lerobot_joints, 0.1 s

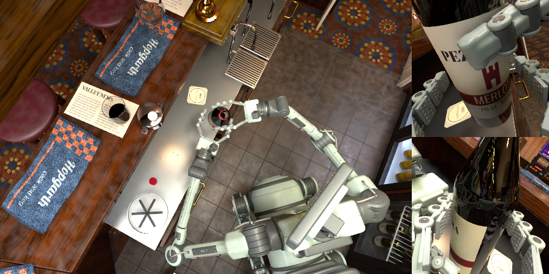R joints 53 3 -37 100 -108 59 -33, 544 222 216, 15 97 -17, 96 -10 27, 71. L joints -3 58 6 131 -110 20 -13, 566 212 156, 82 -57 2, -56 -81 -17, 100. Torso joints 271. Camera 224 349 1273, 23 -6 -97, -27 -96 -1
{"right_j1.pos": 53.4, "right_j2.pos": 3.3, "right_j3.pos": -37.3, "right_j4.pos": 100.2, "right_j5.pos": -108.0, "right_j6.pos": 58.7, "right_j7.pos": -33.5, "right_grip.pos": 61, "left_j1.pos": -3.3, "left_j2.pos": 57.8, "left_j3.pos": 5.5, "left_j4.pos": 130.6, "left_j5.pos": -110.5, "left_j6.pos": 20.3, "left_j7.pos": -13.4, "left_grip.pos": 87, "t1.pos": 271.2}

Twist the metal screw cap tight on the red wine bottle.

{"right_j1.pos": 53.4, "right_j2.pos": 3.4, "right_j3.pos": -37.3, "right_j4.pos": 100.4, "right_j5.pos": -108.1, "right_j6.pos": 58.6, "right_j7.pos": -33.5, "right_grip.pos": 53, "left_j1.pos": -10.4, "left_j2.pos": 58.4, "left_j3.pos": 12.1, "left_j4.pos": 132.3, "left_j5.pos": -104.4, "left_j6.pos": 19.4, "left_j7.pos": -18.6, "left_grip.pos": 87, "t1.pos": 272.0}
